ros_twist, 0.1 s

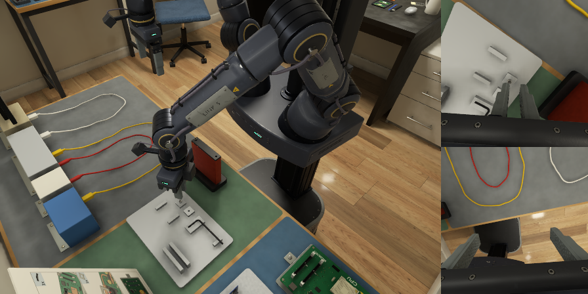R 394 -207 237, 0 0 -100, 0 -100 0, 110. L 504 129 55, 0 0 -100, -80 -61 0, 16. Base. Camera 671 565 699, -39 -57 -72, -82 57 -1

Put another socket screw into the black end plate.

right_twist: {linear: {x: 0.000, y: 0.000, z: 0.000}, angular: {x: 0.00, y: 0.00, z: 0.00}}
right_gripper: {position: 0.110}
left_twist: {linear: {x: 0.025, y: 0.012, z: -0.026}, angular: {x: 0.07, y: -0.04, z: 0.54}}
left_gripper: {position: 0.016}
cmd_vel: {linear: {x: 0.000, y: 0.000}, angular: {z: 0.00}}
